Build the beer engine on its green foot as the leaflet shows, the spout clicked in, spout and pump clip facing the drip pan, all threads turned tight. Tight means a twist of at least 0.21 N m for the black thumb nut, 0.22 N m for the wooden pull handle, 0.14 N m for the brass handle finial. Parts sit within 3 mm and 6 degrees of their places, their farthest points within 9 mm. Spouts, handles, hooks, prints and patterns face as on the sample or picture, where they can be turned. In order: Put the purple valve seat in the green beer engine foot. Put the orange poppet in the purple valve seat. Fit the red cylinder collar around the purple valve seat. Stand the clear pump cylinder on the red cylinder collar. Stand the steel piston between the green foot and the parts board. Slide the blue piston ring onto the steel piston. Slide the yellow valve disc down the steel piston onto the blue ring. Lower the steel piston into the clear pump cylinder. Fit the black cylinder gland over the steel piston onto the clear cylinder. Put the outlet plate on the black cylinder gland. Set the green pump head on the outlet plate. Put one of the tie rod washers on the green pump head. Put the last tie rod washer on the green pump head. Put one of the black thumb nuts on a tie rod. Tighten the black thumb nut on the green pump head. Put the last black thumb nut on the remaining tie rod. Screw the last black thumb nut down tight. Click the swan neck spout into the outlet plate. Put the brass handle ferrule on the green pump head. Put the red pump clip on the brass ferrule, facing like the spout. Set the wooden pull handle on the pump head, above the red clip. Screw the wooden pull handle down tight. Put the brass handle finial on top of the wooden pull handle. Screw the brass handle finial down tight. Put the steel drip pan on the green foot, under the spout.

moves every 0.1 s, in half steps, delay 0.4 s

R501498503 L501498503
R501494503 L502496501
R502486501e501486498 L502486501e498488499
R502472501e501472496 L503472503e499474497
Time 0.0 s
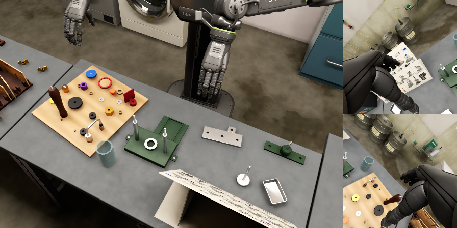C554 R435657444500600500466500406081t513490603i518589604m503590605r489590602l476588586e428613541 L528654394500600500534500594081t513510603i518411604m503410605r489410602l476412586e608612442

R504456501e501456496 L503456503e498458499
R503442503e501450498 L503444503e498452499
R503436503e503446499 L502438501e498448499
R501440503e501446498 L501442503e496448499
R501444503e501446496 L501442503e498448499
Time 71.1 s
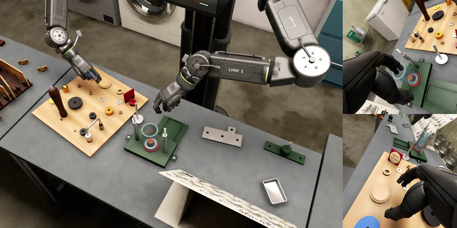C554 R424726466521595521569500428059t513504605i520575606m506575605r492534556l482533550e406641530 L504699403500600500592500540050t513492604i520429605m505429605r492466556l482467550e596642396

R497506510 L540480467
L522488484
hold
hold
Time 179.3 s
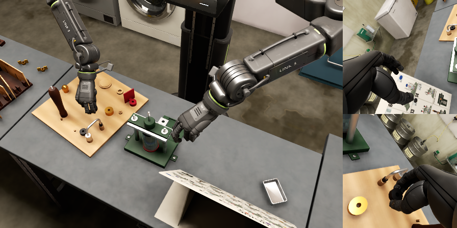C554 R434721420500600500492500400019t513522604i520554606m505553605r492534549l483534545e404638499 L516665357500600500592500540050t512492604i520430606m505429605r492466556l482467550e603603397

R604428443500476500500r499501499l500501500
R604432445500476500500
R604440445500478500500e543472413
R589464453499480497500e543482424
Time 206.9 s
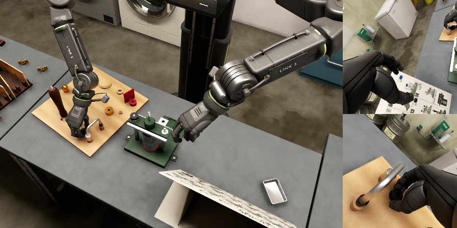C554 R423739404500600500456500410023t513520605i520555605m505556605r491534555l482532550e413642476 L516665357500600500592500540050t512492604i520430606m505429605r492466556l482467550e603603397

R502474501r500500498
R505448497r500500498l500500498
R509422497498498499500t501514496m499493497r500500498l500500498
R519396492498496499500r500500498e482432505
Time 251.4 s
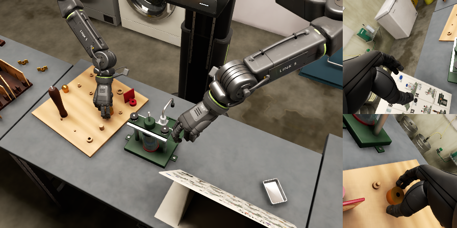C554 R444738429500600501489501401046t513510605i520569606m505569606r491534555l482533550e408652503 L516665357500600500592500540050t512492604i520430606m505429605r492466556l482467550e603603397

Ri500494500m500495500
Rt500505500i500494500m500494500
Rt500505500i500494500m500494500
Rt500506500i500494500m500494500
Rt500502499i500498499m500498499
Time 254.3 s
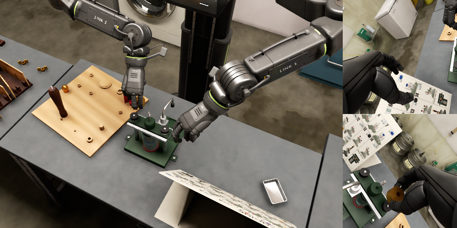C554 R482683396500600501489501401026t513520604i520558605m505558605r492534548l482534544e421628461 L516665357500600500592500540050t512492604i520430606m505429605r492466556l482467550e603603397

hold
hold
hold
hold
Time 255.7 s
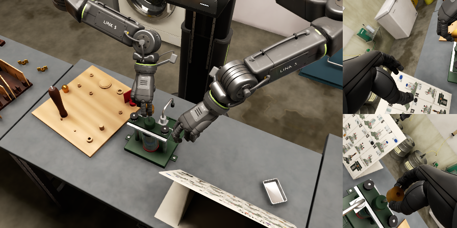C554 R487684391500600500489500401026t513520604i520558605m505558605r492534548l482534544e426625455 L516665357500600500592500540050t512492604i520430606m505429605r492466556l482467550e603603397

R499508504
R499508504
R499510502
R499508502
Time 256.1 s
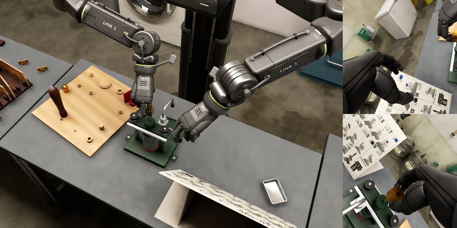C554 R487685391501600500489500401026t513520604i520558605m505558605r492534548l482534544e426626455 L516665357500600500592500540050t512492604i520430606m505429605r492466556l482467550e603603397

Rt503515496i498490497r500501499l500501499
hold
hold
R499512504
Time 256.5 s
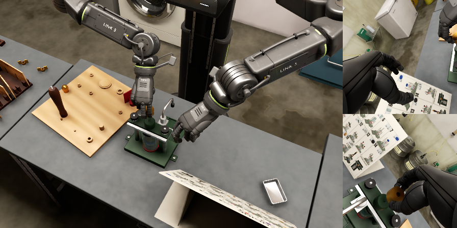C554 R487687391501600500489500401026t513520604i520558605m505558605r492534548l482534544e426627455 L516665357500600500592500540050t512492604i520430606m505429605r492466556l482467550e603603397

R499528504
R499540504
R499542502
R499536504t500516496i499491498r499501500
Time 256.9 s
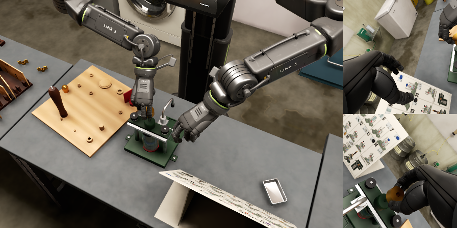C554 R487688391501600499489500401026t514519604i520558605m505558605r492535547l482535543e426628455 L516665357500600500592500540050t512492604i520430606m505429605r492466556l482467550e603603397

R499524504t500512498i499493499m500495499r500501500
R501512504t500504500i500498500m500498500
Rt501499500i500501500m500501500r500499500
R499500502t501499500r500499500
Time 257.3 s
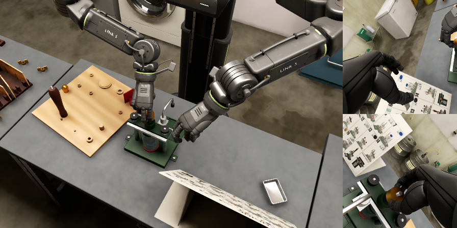C554 R487694391502600500489500401026t514519604i520558605m505558605r492535547l482535543e427632455 L516665357500600500592500540050t512492604i520430606m505429605r492466556l482467550e603603397

Rt501498499i500502499m500502499
Rt500498500i500502500m500502500
Rt500495500i500506500m500506500r500500501l500500501
Rt499494500i500507500m500508500r500498502l501498502
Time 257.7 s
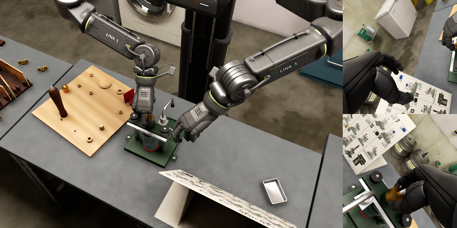C554 R487697391501600500489500401028t514518605i520559606m505559606r492536547l482535543e427634456 L516665357500600500592500540050t512492604i520430606m505429605r492466556l482467550e603603397

Ri500506500r500499505l500499504
Rl500499503
Rt499499500r500500503
Rr500500502l500500503
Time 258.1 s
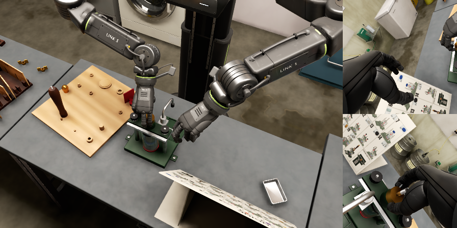C554 R487697391501600500489500401039t514513605i520565605m505565605r492534548l482534544e427634456 L516665357500600500592500540050t512492604i520430606m505429605r492466556l482467550e603603397

R499494504t499504500i500497500m501497500r500500503l501500504e501488496
R495478503500498500500t500510500i500492500m501492500e493482502
R488460505500492500500t500512500i500488500m500488500e485472508
R468452509500480500500t500501500i500499500m500499500e467464525
R449456515500468500500t500506499i499496499m500497499l500500499e451458543
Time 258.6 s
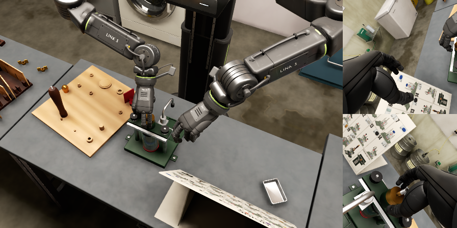C554 R487697391501600500489500401045t513511604i520568605m505568605r492534553l482533548e427634456 L516665357500600500592500540050t512492604i520430606m505429605r492466556l482467550e603603397

R438474531500460500500t500503500i500496500m500496500l500500499
R435496546500456500500m500496500
R439516567500454500500t499500500i500499500
R444530583500456500500t500506499i500497499m500498499
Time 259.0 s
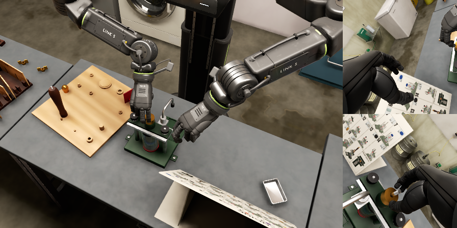C554 R484691392501600500496500400029t513519605i520560606m505560605r492534555l482533550e422628459 L516665357500600500592500540050t512492604i520430606m505429605r492466556l482467550e603603397

R454544597500458500500t500501500i500499500m500498500l500500501
R462556605500460500500t500503500i500497500l500499500e458506585
R469566610501464503500t501508498i499495499m500496499r500500498l500500498e467508578
R475572610501466503500t500499500i500501500m500500501r500500501l501500500
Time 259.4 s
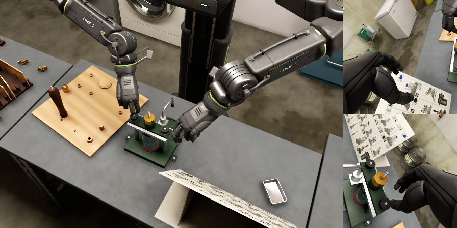C554 R474690398501600500519500402021t513523604i520555606m505556605r492534555l482533550e414625469 L516665357500600500592500540050t512492604i520430606m505429605r492466556l482467550e603603397

R482576610502470501500m500501501r500500501l500500501
R484576610502472501500
R488574610500474500500
R490572604500478500500
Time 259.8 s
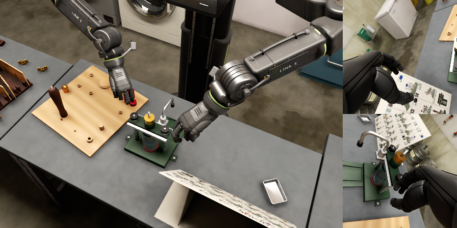C554 R466701417500600499544499410010t513529603i519551605m505553604r492534554l482533549e405627487 L516665357500600500592500540050t512492604i520430606m505429605r492466556l482467550e603603397

R495566582500482500500
R497554556502488501500
R499534529
hold
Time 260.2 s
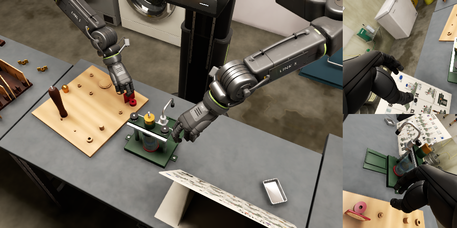C554 R463712433500600499557500418017t513525604i520555605m505555606r492534556l482533550e403631497 L516665357500600500592500540050t512492604i520430606m505429605r492466556l482467550e603603397

R501504504
hold
hold
hold
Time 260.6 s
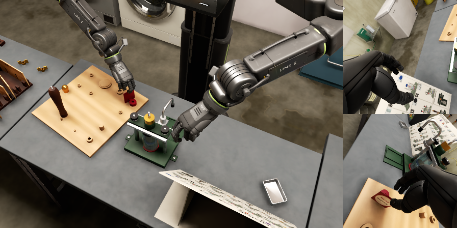C554 R462722445500600500564500423018t513524604i520555605m505555606r492534556l482533550e402635503 L516665357500600500592500540050t512492604i520430606m505429605r492466556l482467550e603603397

hold
R503500499
hold
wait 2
R503518503
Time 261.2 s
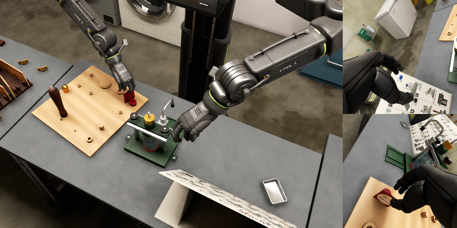C554 R462723445500600500564500423018t513524604i520555605m505555606r492534556l482533550e402635503 L516665357500600500592500540050t512492604i520430606m505429605r492466556l482467550e603603397

R503536503
R501544503
R501536503
R501522503
hold
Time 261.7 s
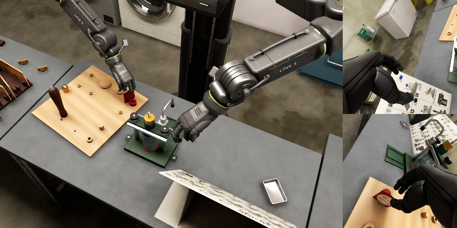C554 R463723445500600500564500423018t513524604i520555605m505555606r492534556l482533550e403636503 L516665357500600500592500540050t512492604i520430606m505429605r492466556l482467550e603603397

R502502501498498499500
Rt500502500i500497500m500496500
Rt500504500i500495500m500494500
R499498502500500500500t500504500i500495500
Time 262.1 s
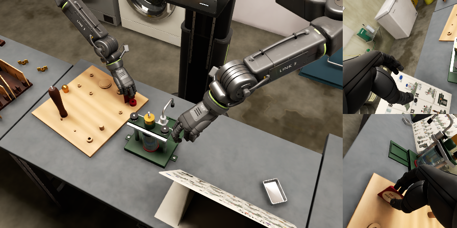C554 R463730445500600500564500423018t513524604i520555605m505555606r492534556l482533550e404641502 L516665357500600500592500540050t512492604i520430606m505429605r492466556l482467550e603603397

Rt500504500i500495500m500494499
Rt500503500i500495500m500494499
Rt500504500i500495500m500495500
Rt500504500i500494500m500496500
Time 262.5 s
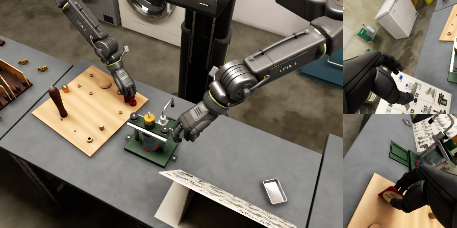C554 R463730445500600500565500424013t513526604i520552605m505551606r492534556l482533550e404641502 L516665357500600500592500540050t512492604i520430606m505429605r492466556l482467550e603603397

Rt500504500
Rt500503499i499498499m500498499
Rt501509496i498496497m499496497r500500498l500500498
Rt501515494i498494497m499494496l501500498
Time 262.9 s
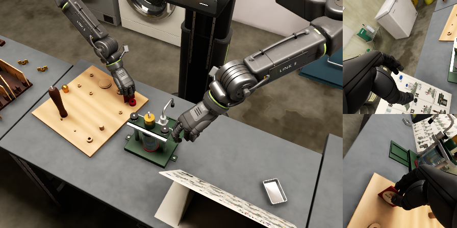C554 R463730445500600500565500424003t513530604i520546606m505545605r492534556l482533550e404641502 L516665357500600500592500540050t512492604i520430606m505429605r492466556l482467550e603603397

Rr500500497
Rt502514495i499493497m500493497l501500498
R502488501r500500498
R503474497500502500500m499493497r500500498l500500498
